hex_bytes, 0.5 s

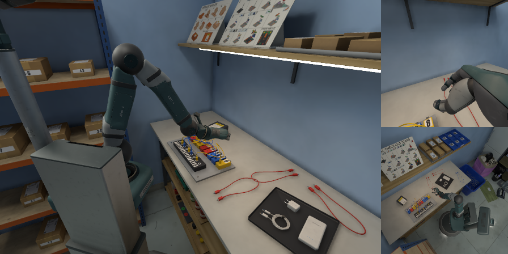R 152 482 839, 28 67 68, 95 -9 -30, 16, tips 15 25 125, 15 68 125, 7 44 74. Base. Camera 742, -1 45 89, 100 3 0

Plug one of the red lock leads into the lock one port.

2DE9B476C6158E0A6AD4E800800800800800800800800800800800800
